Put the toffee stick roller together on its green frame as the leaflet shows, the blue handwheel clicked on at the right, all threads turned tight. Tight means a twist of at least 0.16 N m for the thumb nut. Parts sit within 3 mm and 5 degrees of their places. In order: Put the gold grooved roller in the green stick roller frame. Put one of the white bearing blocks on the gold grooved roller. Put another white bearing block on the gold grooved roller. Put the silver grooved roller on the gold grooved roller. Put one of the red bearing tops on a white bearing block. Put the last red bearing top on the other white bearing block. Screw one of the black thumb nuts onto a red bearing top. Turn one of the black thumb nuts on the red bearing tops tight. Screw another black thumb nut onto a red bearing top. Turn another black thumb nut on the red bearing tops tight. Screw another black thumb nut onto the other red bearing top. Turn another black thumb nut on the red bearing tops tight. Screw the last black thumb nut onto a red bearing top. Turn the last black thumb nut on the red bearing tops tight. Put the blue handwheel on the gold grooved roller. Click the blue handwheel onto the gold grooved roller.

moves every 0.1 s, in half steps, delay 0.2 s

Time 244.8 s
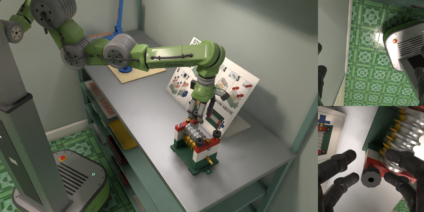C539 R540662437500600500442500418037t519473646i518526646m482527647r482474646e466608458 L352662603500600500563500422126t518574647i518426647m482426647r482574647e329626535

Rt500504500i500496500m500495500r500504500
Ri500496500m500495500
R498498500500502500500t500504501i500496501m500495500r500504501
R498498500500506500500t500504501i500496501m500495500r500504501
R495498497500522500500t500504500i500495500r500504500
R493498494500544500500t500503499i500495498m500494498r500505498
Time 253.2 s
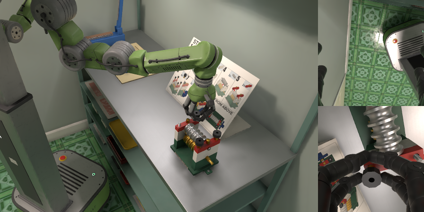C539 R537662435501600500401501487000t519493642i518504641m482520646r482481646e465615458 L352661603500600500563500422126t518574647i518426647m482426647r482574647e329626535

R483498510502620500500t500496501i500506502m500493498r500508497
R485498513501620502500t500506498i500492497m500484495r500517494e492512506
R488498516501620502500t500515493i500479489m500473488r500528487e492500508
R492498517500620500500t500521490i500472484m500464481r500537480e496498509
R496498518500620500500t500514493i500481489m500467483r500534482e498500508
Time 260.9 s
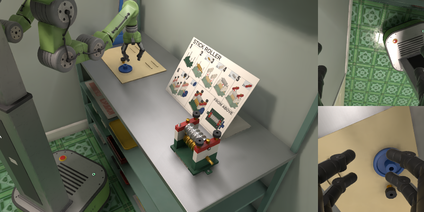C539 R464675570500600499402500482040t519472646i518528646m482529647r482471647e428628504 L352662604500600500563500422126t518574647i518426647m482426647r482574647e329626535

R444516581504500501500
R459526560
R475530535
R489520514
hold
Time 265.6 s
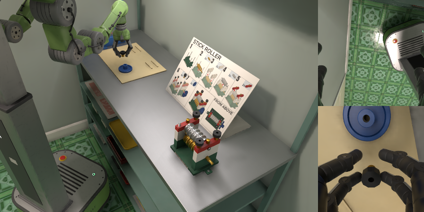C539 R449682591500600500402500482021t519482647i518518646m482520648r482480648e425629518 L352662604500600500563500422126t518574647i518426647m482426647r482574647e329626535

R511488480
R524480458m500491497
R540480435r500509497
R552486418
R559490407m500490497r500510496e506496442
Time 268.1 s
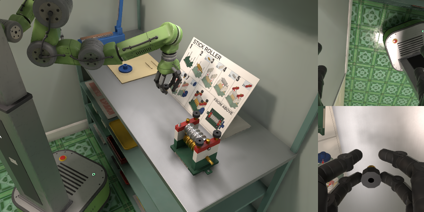C539 R511668485500600501413501451021t519481647i518518646m482520647r482480647e436622478 L352662603500600500563500422126t518574647i518426647m482426647r482574647e329625535

R524468401499464498500r500516494
R520468406499464498500
R517468412498462500500m500483494r500517494
R515466419498462500500
R514468425499462498500
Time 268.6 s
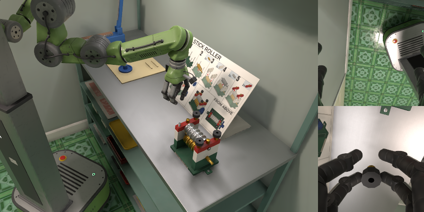C539 R518660459501600501432501426021t519481647i518518646m482520647r482480647e442615471 L352662603500600500563500422126t518574647i518426647m482426647r482574647e329625535

R511470429500462498500r500517493
R510472432500462500500m500482493r500518493
R511476435498464500500
R511482437499464498500
R509496447500470498500m500481493
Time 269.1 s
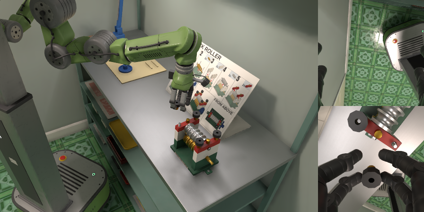C539 R522652440500600501462501407021t519481647i518518646m482520647r482481647e449607463 L352662603500600500563500422126t518574647i518426647m482426647r482574647e329625535

R505508460500478498500r500518493
R501508478
Rm500480492
R498498500498500500500r500519492
hold
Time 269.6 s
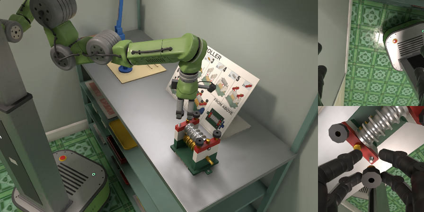C539 R524653429501600502482502402021t519481647i518518646m482520647r482481647e453604457 L352661603500600500563500422126t518574647i518426647m482426647r482574647e329625535

R498502500
R498514500498500500500
R500528502m500479492r500520492e501532504 Le500498500
R499530504498500500500
R498526501m500479491
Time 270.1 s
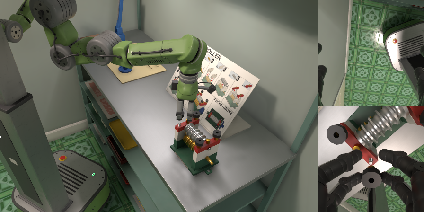C539 R524655429501600500482500402021t519481647i518518646m482520647r482481647e453605457 L352661603500600500563500422126t518574647i518426647m482426647r482574647e329625535

R498520500
R496518499m500478491
R496508499r500521492
hold
Rm500478491r500521491
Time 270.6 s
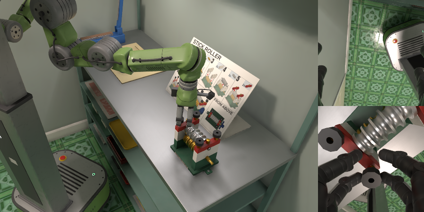C539 R524661429501600499482500402021t519481647i518518646m482519647r482481647e453611458 L352662603500600500563500422126t518574647i518426647m482426647r482574647e329625535

hold
R498500500500508500500r500522491
R496500493500550500500m500477491
R491500486500594500500
R487500485500614500500m500477490
R485498486500618500500
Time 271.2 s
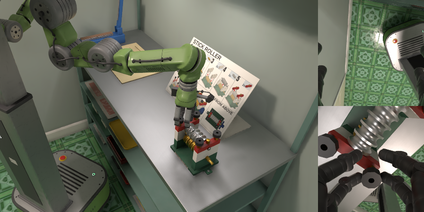C539 R524661428501600499458500409021t519481647i518518646m482519647r482481647e453612458 L352662603500600500563500422126t518574647i518426647m482426647r482574647e329625535

R482500490500620500500m500476490
R481500493500620500500r500523491
R480498497500618500500
R479498501500618500500
R480500506500618500500m500476490e486512505
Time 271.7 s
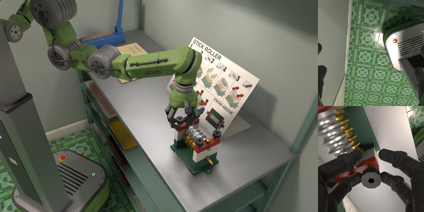C539 R520662426500600499400500496021t519481647i518518646m482519647r482481647e452618456 L352662603500600500563500422126t518574647i518426647m482426647r482574647e329625535

R482498508500620500500e484500507
R485498513500620500500r500524490e486500507
R489500514500618500500m500475490e490504508
R492498517500618500500e492500508
R496498518500618500500e494498509
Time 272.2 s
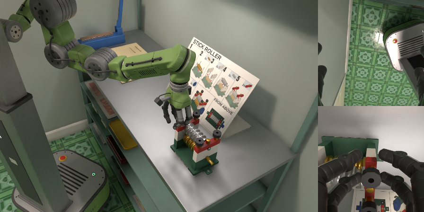C539 R516662428500600499452501588021t519481647i518518646m482519647r482481647e449621458 L352661603500600500563500422126t518574647i518426647m482426647r482574647e329625535

R500498516502620499500r500525490e496498507
R503498515502620499500e499498506
R507498514500620500500m500474489e505500505
R509498512500618500500r500525490e510502502
R512498509500618500500e512500501
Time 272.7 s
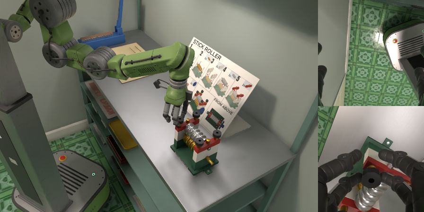C539 R516662432500600500557500582021t519481647i518518646m482519647r482481647e448621460 L352662603500600500563500422126t518574647i518426647m482426647r482574647e329625535

R515498506500620498500r500526489e513498499
R514498501500620498500e515498497
R515498497500620498500e515502495
R514498493500618498500e516502493
R512498491500618498500m500473488e516508492 Le500498500
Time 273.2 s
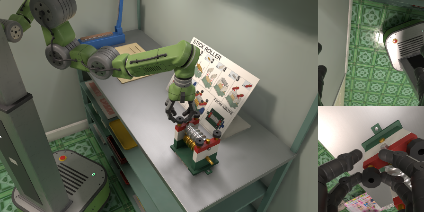C539 R521662434500600500599500486021t519481647i518518646m482519647r482481647e451621460 L352662603500600500563500422126t518574647i518426647m482426647r482574647e329625535

R509498488500618498500
R508498485500612498500r500527488
R502498490500570500500
R499498496500526500500
R498498500
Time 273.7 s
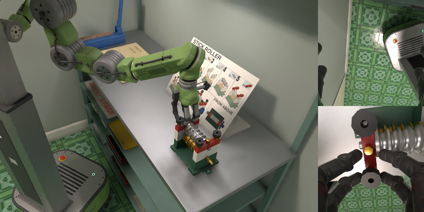C539 R524662432500600500538500408021t519481647i518518646m482519647r482480647e456624458 L352662603500600500563500422126t518574647i518426647m482426647r482574647e329625535

Rr500528488
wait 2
R496496501m500472487r500528487
hold
R496496501r500528487
hold
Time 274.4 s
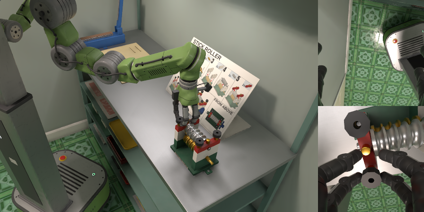C539 R524662431500600500534500406021t519481647i518518646m482519647r482481647e456624457 L352661603500600500563500422126t518574647i518426647m482426647r482574647e329625535

Rr500529487
Rm500471487
Rt500491500i500510500m500512500r500488500
Rm500511499r500489499
hold
R496498499m500509500r500491500
Rm500502500r500498500
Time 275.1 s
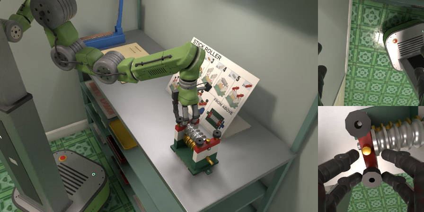C539 R524661432500600500534500406033t519475647i518524647m482525647r482476646e456624458 L352662603500600500563500422126t518574647i518426647m482426647r482574647e329625535

Rm500498501r500501501
hold
Rm500497500
hold
Rr500501500
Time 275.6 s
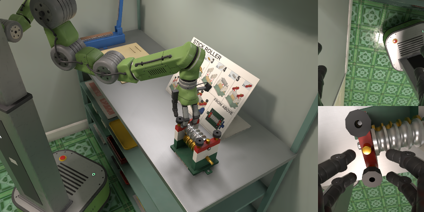C539 R524662432500600500534500406039t519473647i518528647m482529647r482471647e456624458 L352661603500600500563500422126t518574647i518426647m482426647r482574647e328625535

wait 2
R495498505500452500500
R489498512500404500500
R484500515500384500500
R481498510500382500500
R480498506500382500500e478476507 Le500502500
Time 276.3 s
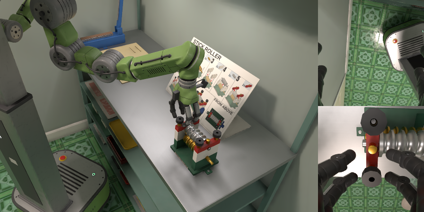C539 R523661433500600500564500423039t519473647i518528647m482528646r482472647e454623459 L352661603500600500563500422126t518574647i518426647m482426647r482574647e328625535

R481498502500384500500
R482498500500384500500
R481500495500384502500
R481498491500384502500
R482498488500384500500e490498498
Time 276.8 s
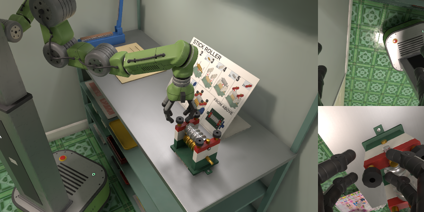C539 R519662434501600500598500521039t519473647i518528647m482528646r482472647e448618461 L352662603500600500563500422126t518574647i518426647m482426647r482574647e329625535

R487498485500384500500e495506495
R492498484500382500500e499502494
R494498482500382500500e501496494
R496498481500384502500e504498493
R502498482500384500500e508496492
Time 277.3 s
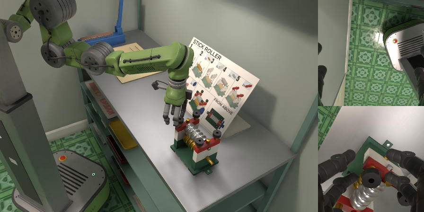C539 R515661431501600500526500596039t519473647i518528647m482528646r482472647e446617460 L352661603500600500563500422126t518574647i518426647m482426647r482574647e329625535

R506498485500382500500e508492494
R508498485498382500500
R509498488498384500500e510490494
R512498493500384500500
R514498495500382500500e514492495
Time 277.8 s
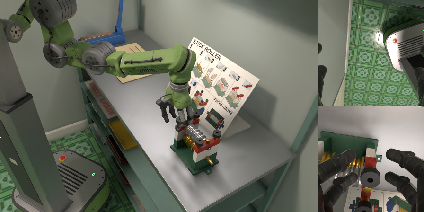C539 R517662427500600500427500568039t519473647i518528647m482528646r482472647e448614458 L352661603500600500563500422126t518574647i518426647m482426647r482574647e329625535

R517496498500382498500
R516498502500384498500
R513498507500384498500e510490502
R512498511500384498500e510502502
R509496512498384500500e507500504
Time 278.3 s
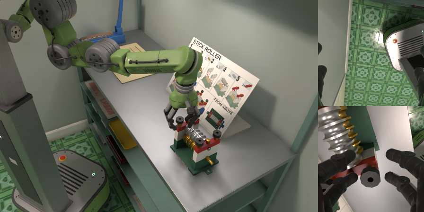C539 R521662426500600500406500467039t519473647i518528647m482528646r482472647e452611457 L352661603500600500563500422126t518574647i518426647m482426647r482574647e329625535

R507496514498392500500e505500505
R502498509500432498500e501502502
R498500501502474499500e500502500
R496498499500496500500
hold
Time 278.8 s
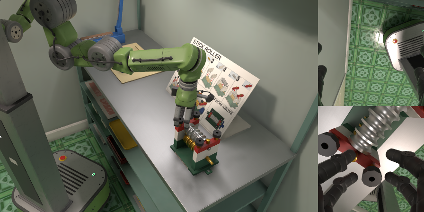C539 R524661429500600500471500404039t519473647i518528647m482528646r482472647e453611458 L352662603500600500563500422126t518574647i518426647m482426647r482574647e329626535

hold
R498500500t500503500i500497500m500498500r500504500
Rt500505500i500495500m500492500r500506500
R500498498t500505500m500495500
R500498498t500505500i500495500m500495500r500506500
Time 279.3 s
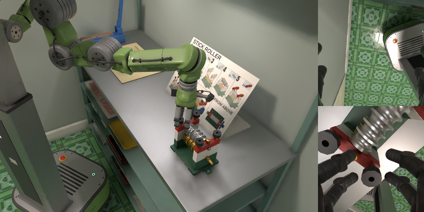C539 R524662429500600500473500404037t519474647i518527647m482527646r482474647e453611458 L352662603500600500563500422126t518574647i518426647m482426647r482574647e329626535

R499500498500502500500t500505500i500495500m500495500r500505500
R497500497500510500500i500495500
R494498492500548498500t500503499i500496499m500495499r500506498
R491500488500590498500t500508497i500488495m500486495r500515494
R487500487502612500500t500513494i500481492m500478491r500523490
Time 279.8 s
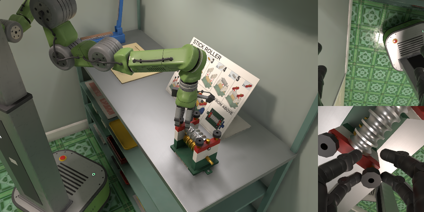C539 R524662428500600500466499406022t519481647i518519647m482521647r482479647e454611457 L352662603500600500563500422126t518574647i518426647m482426647r482574647e329626535

R484498488500616500500t500510496i500485494m500481492r500520492
R481498491500616500500t500494503i500508504m500498500r500502500
R481498495500616500500
R480498499500618500500
R481498504500618500500m500496500r500504500
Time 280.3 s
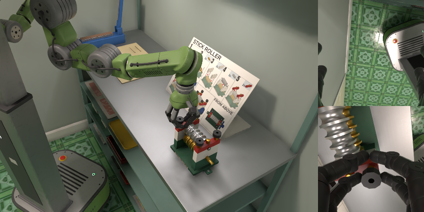C539 R521662426500600500402500481006t519488644i518509643m482520647r482480647e452617456 L352661603500600500563500422126t518574647i518426647m482426647r482574647e329626535

R482500506500616500500e491514504
R484500508502616500500m500495499r500505499e488504505
R485498513502618500500m500494499r500505499e488500507
R488500516500616500500r500506498e489500510
R492500517500616502500m500493499e494498509
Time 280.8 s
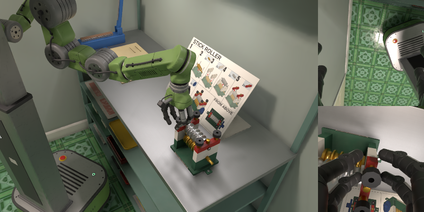C539 R517662427501600500438500579020t519482647i518518647m482521647r482479648e449622457 L352662603500600500563500422126t518574647i518426647m482426647r482574647e329625535

R496498518502618500500m500493498r500507498e496498507
R500500516502618500500e499498506
R505500515500616500500m500493498r500508498e503498505
R507498514500618500500m500492498r500508497e505498503
R509498512500618500500m500492497r500509497e510502502
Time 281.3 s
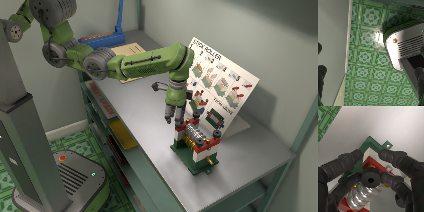C539 R516662432500600500541500591020t519482647i518518647m482520647r482479648e448622460 L352661603500600500563500422126t518574647i518426647m482426647r482574647e329625535

R512500509502616500500e512502501
R515498506502618499500m500491497r500509497e513498499
R514498501500618498500r500510497e515498497
R515498497500618500500m500491497e514500495
R514498495500616500500m500490497r500511496e514500493
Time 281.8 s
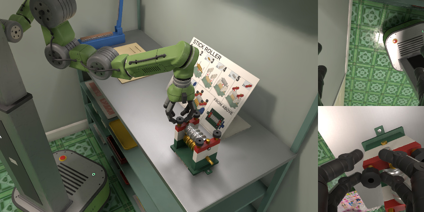C539 R520662434500600500600500506020t519482647i518518647m482520647r482480647e450621460 L352661603500600500563500422126t518574647i518426647m482426647r482574647e329625535

R512498491500616498500e516506493 Le500498500
R511498488500618498500m500489497r500511496
R508498485500610500500r500512496
R502498490500568500500m500489496
R499496496499526498500m500488496
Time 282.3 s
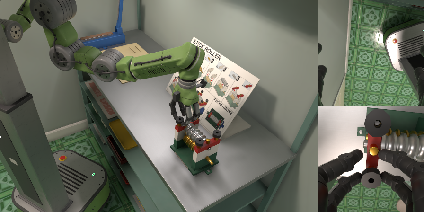C539 R524662432500600500552500415020t519482647i518518647m482520647r482480647e455622458 L352662603500600500563500422126t518574647i518426647m482426647r482574647e329625535

R498496500r500513496
Rm500488496
Rt500497500i500503500m500490496r500511496
Rt500491500i500508500m500497497r500504497
R498498500500498500500i500508500m500498497r500503497
Rm500499497r500502497
